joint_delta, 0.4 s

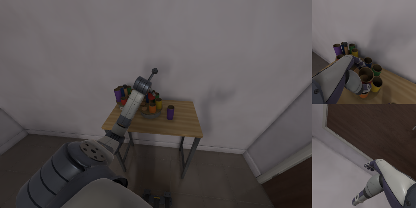R joints 28 36 -12 143 -7 -76 131, 536 -244 412, 88 47 11, 46 -88 5, 96, tips 15 -12 123, 21 106 124, 4 106 125, -13 107 122, -28 104 102. L joints 25 34 10 116 3 -101 84, 563 483 219, 63 -8 -77, -12 -99 0, 45, tips 14 -15 124, 24 -75 125, 6 -76 125, -10 -42 56, -22 -41 51. Torso joints 702. Head 41 37. Camera 116 56 588, 61 52 -60, 65 -76 0

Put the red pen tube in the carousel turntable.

R502500500499501499500500 L368492612494532610465486t501485498i499508499m500508498r500500500l501500500
